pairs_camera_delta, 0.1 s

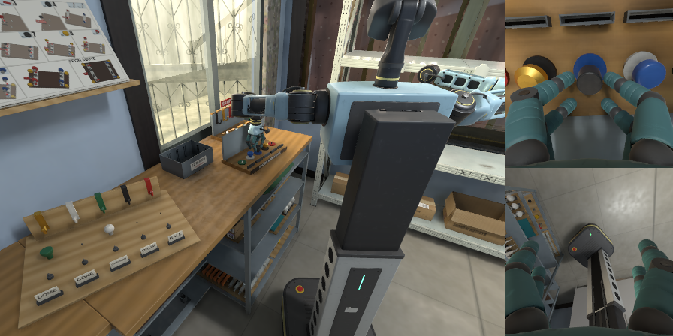R 700 -187 1095, -1 86 52, 71 37 -60, 112, tips 19 -66 131, 19 66 131, -19 66 131, -19 -66 131. L 19 -121 1383, -1 86 52, -65 39 -65, 32, tips 19 24 131, 19 -24 131, -19 -23 131, -19 24 131. Base. Camera 676, 0 -86 -52

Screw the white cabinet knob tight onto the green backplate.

R: position x=+0 y=+0 z=+0 rotation rx=+0.0 ry=+0.0 rz=-0.1 index index_x=+0 index_y=+0 index_z=+0 middle middle_x=+0 middle_y=+0 middle_z=+0 ring ring_x=+0 ring_y=+0 ring_z=+0 | L: position x=-2 y=+0 z=+0 rotation rx=+0.0 ry=-5.1 rz=-3.1 grip=-1 thumb thumb_x=+0 thumb_y=+0 thumb_z=+0 index index_x=+0 index_y=-1 index_z=+0 middle middle_x=+0 middle_y=+0 middle_z=+0 ring ring_x=+0 ring_y=+0 ring_z=+0 | base forward=+0 left=+0 turn_left=+0.0
